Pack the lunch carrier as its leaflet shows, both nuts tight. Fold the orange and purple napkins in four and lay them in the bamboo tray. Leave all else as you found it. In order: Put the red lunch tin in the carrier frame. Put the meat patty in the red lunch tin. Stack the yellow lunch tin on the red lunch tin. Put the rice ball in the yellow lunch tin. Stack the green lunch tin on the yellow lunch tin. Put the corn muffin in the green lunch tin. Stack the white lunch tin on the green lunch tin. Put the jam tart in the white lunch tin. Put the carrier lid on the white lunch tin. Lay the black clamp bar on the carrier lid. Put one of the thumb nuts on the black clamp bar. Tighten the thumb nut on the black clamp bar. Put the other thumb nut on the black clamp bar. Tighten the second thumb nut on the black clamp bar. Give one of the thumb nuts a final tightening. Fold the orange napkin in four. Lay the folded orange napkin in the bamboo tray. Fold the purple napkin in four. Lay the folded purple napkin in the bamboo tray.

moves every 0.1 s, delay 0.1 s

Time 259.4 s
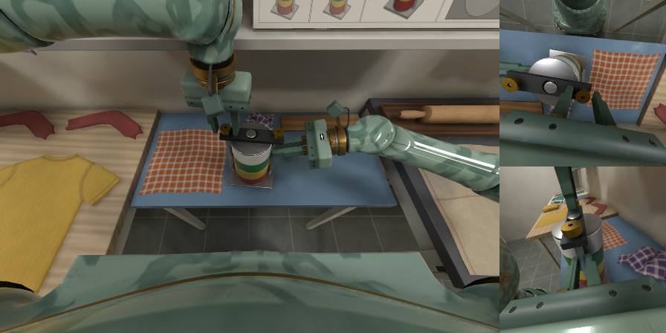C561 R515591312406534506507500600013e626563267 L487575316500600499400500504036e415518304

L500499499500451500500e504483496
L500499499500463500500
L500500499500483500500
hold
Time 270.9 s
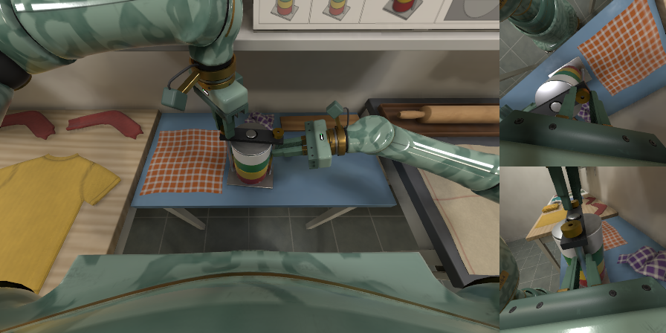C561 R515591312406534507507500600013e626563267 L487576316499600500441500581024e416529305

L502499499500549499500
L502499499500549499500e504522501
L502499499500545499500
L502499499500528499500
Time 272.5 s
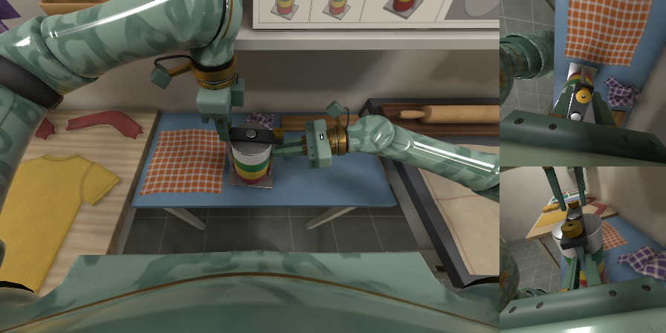C561 R515591312406534507507500600013e626563267 L487576316500600500497500600036e417536306

L500499499499451500500
L500499499499452500500e498483498
L500499499500452500500
L500499499500452500500
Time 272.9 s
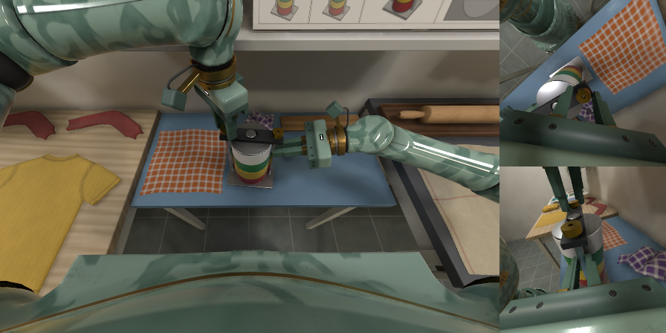C561 R515591312406534507507500600013e625563267 L487576316500600499429501571036e415527305

L500499499500452500500e500482497
L500499499500451501500
L500499499500451500500
L500499499500452500500
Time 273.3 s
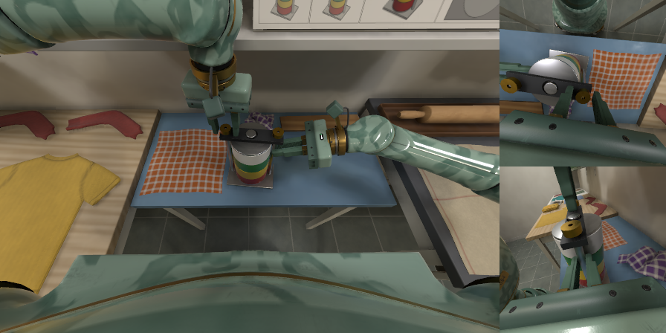C561 R515591312406534507507500600013e626563267 L487576316500600500400500504036e416518304

L500499499500452500500e502484496
L500499499500463500500
L500499499500483500500
L500500499500496500500
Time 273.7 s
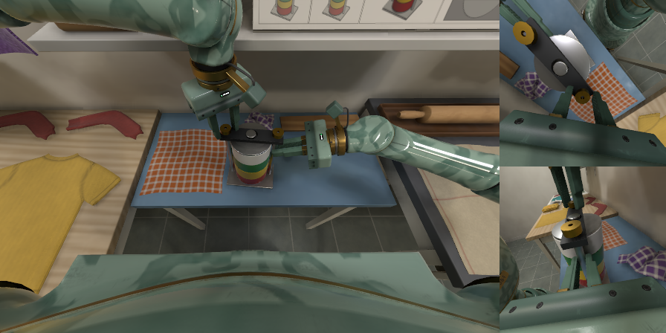C561 R515591312406534507507500600013e625563267 L487576316500600500420500440036e416511302

hold
hold
L500499499500500500464
hold
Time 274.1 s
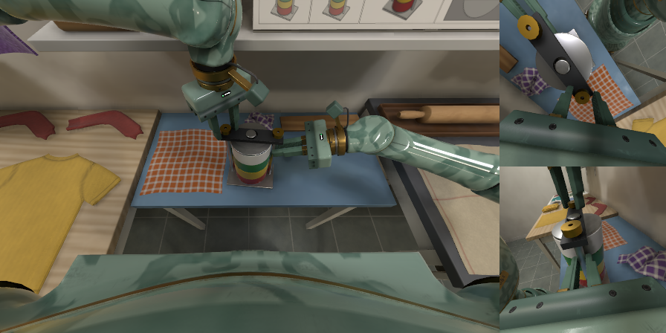C561 R515591312406534507507500600013e626563267 L487576316500600500422500437034e417511302

hold
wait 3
L500499499500521500500
L500499499500542500500
L500499499500548499500
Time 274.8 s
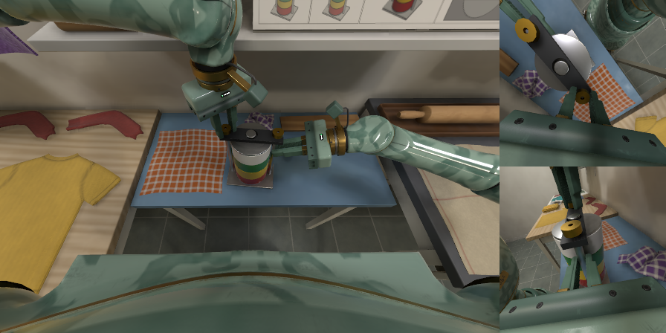C561 R515591312406534506507500600013e625564267 L487576316500600500415500448024e416512302

L500499500500549499500
L500499500500549499500e497522504
L501499500500548499500
L501499500501548499500
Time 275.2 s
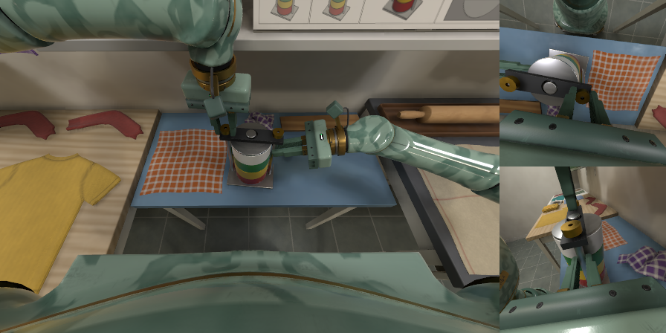C561 R515591312406534507507500600013e626563267 L487576316500600499402500520024e415520304

L501499500501549499500e501521503
L502498499500549499500
L502498499500548499500
L502499499500548499500e503521502
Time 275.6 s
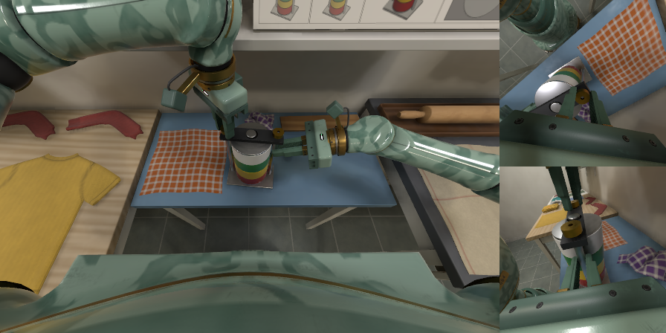C561 R515591312406534507507500600013e626563267 L487576316500600500434500575024e416529305

L502499499500549499500
L502499499500549499500e505521501
L502499498500545499500
L502499498500528499500
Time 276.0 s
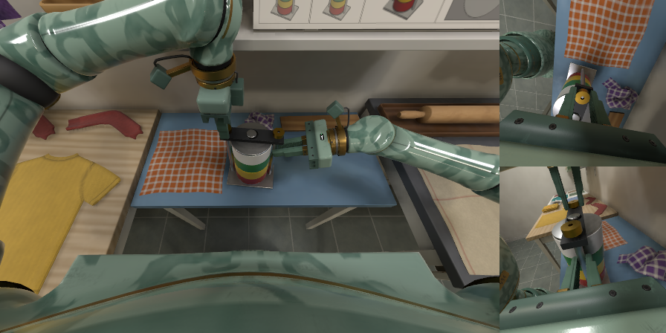C561 R516591312406534506507500600013e626563267 L487576316500600500503500600024e417537306

hold
hold
L502498498
L502498498500500500512
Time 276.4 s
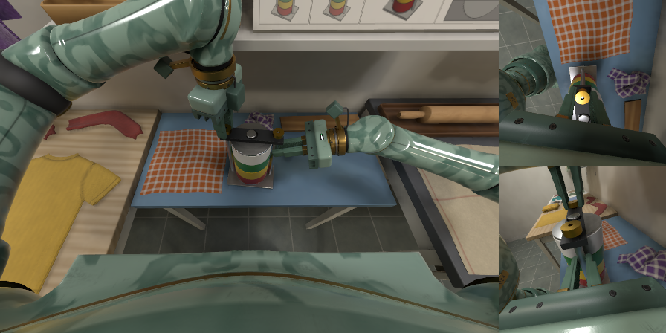C561 R515591312406534506507500600013e626563267 L487576316500600500536500593024e418540306

hold
hold
L500500499
L500500499500496499500
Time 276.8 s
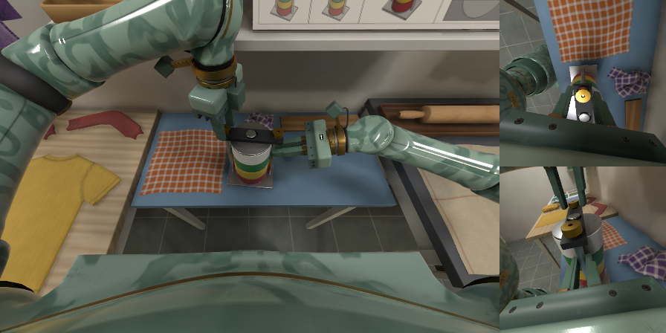C561 R515591312406534506507500600013e625564267 L487576316500600499537501593036e418540306

L500500499500479500500e498496500
L500499499500461500500
L500499499500453500500
L500499499500451500500e497481499
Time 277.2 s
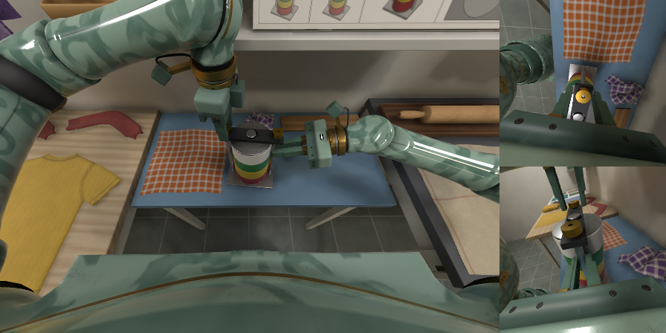C561 R515591312406534506507500600013e626563267 L487576316500600500506500600036e417537306

L500499499500451500500
L500499499500452500500
L500499499500452500500e499482498
L500499499500452500500
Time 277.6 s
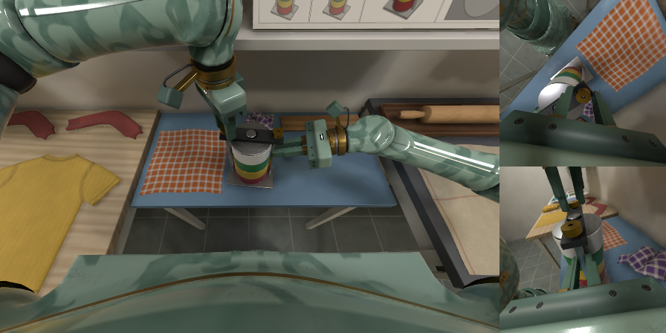C561 R515591312406534506507500600013e626563267 L487576316500600500436500577036e415528305

L500500499499452500500
L500499498499451500500
L500499499500451500500e501481496
L500499499500452500500
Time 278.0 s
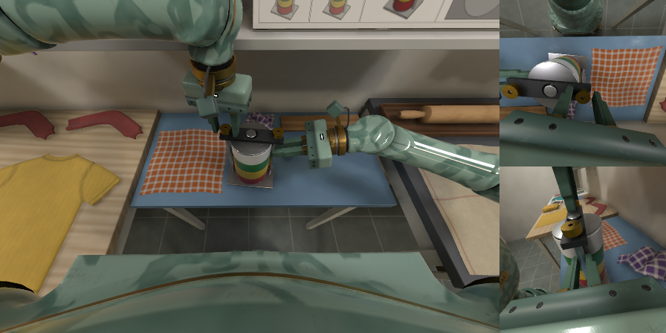C561 R515591312406534506507500600013e626563267 L487576316500600499401500513036e415519304

L500499499500452500500
L500499499500455500500e503484496
L500499499500473500500
L500500499500491500500
